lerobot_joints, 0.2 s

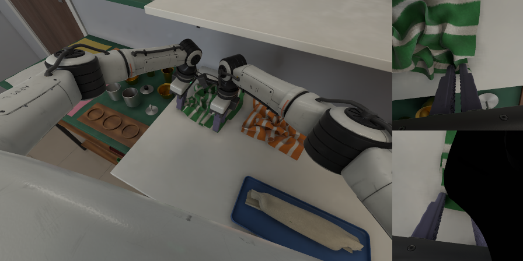R joints 74 -13 -88 33 -102 78 -30, 551 61 804, 1 4 -100, 97 -23 0, 42. L joints 75 22 -89 54 70 -83 -64, 599 245 806, 4 21 -98, -99 16 0, 8. Torso joints 376. Base. Head 18 55. Camera 137 22 1334, 55 18 -82, 31 -95 0
{"right_j1.pos": 73.9, "right_j2.pos": -13.1, "right_j3.pos": -88.1, "right_j4.pos": 33.2, "right_j5.pos": -102.3, "right_j6.pos": 78.1, "right_j7.pos": -29.8, "right_grip.pos": 33, "left_j1.pos": 74.8, "left_j2.pos": 21.6, "left_j3.pos": -89.1, "left_j4.pos": 54.3, "left_j5.pos": 70.0, "left_j6.pos": -83.1, "left_j7.pos": -63.6, "left_grip.pos": 7, "t1.pos": 375.9, "forward.pos": 0.0, "left.pos": 0.0, "turn_left.pos": 0.0, "pan.pos": 18.1, "tilt.pos": 54.9}

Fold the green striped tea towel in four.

{"right_j1.pos": 73.6, "right_j2.pos": -13.4, "right_j3.pos": -88.2, "right_j4.pos": 32.7, "right_j5.pos": -102.4, "right_j6.pos": 77.7, "right_j7.pos": -30.0, "right_grip.pos": 27, "left_j1.pos": 74.4, "left_j2.pos": 21.3, "left_j3.pos": -89.2, "left_j4.pos": 53.5, "left_j5.pos": 69.9, "left_j6.pos": -82.7, "left_j7.pos": -63.9, "left_grip.pos": 5, "t1.pos": 375.2, "forward.pos": -0.1, "left.pos": 0.0, "turn_left.pos": 0.0, "pan.pos": 18.0, "tilt.pos": 54.9}
